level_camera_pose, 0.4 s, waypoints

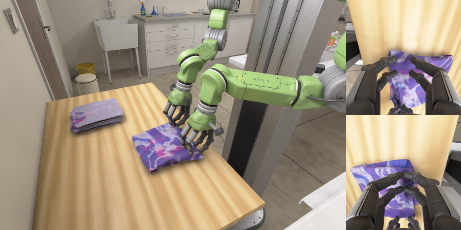R 11 469 632, -21 97 -11, 87 24 43, 0, tips 19 -7 144, 18 7 144, -18 7 143, -18 -7 143. L 80 472 487, -20 97 -10, -87 -22 -44, 26, tips 18 21 146, 18 -21 147, -18 -21 147, -18 21 147. Base. Camera 518, 1 57 82, 100 -1 0
R503617408479597489587524543000t500500500i500500500m500500500r500500500 L520618372480597490413478456026t500500500i500500500m500500500r500500500 B500500500

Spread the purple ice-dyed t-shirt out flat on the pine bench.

Rt500521488i500469480m500470481r500530481 L520620372481598490413479456026
